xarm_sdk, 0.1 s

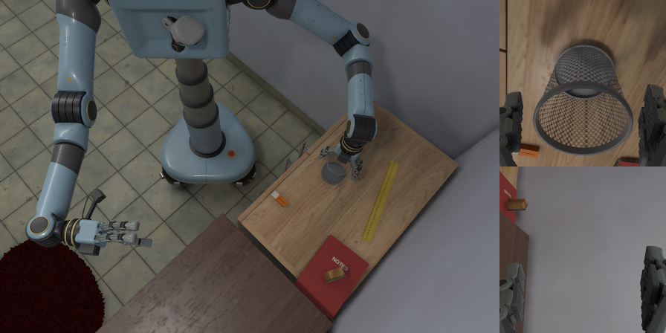R 688 -24 330, 8 100 -1, 0 1 100, 104. L 396 513 67, 7 -6 -100, 52 85 -1, 104. Camera 845 211 1139, -38 1 -92, 0 100 1
right.set_servo_cartesian([688.1, -23.7, 330.3, 90.5, 0.2, 175.2])
right.set_gripper_position(847)
left.set_servo_cartesian([396.0, 513.1, 67.2, -179.3, 5.4, 148.6])
left.set_gripper_position(850)

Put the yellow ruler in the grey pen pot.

right.set_servo_cartesian([688.1, -23.6, 330.2, 90.5, 0.1, 175.2])
left.set_servo_cartesian([395.4, 514.3, 74.6, -179.3, 5.4, 148.6])
